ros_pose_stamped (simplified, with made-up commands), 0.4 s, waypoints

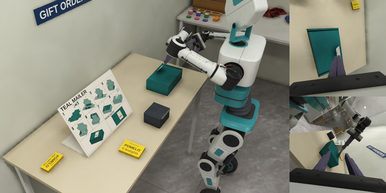R 420 -295 154, 17 98 -10, 58 -2 82, 60. L 507 -58 170, 45 -2 -89, 89 -4 45, 0. Base. Camera -77 1461 1135, 35 -71 -62, -90 -44 0
right_pose: {position: {x: 0.4205, y: -0.2945, z: 0.1540}, orientation: {x: -0.281, y: -0.685, z: -0.656, w: 0.148}}
right_gripper: {position: 0.0602}
left_pose: {position: {x: 0.5071, y: -0.0576, z: 0.1701}, orientation: {x: 0.703, y: 0.672, z: 0.161, w: 0.166}}
left_gripper: {position: 0.0000}
base: {forward: 0.0000, left: 0.0000, turn_left: 0.000}

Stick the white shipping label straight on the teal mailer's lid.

right_pose: {position: {x: 0.4205, y: -0.2946, z: 0.1540}, orientation: {x: -0.281, y: -0.685, z: -0.656, w: 0.148}}
left_pose: {position: {x: 0.4844, y: -0.0575, z: 0.1426}, orientation: {x: 0.715, y: 0.684, z: 0.102, w: 0.106}}
left_gripper: {position: 0.0002}
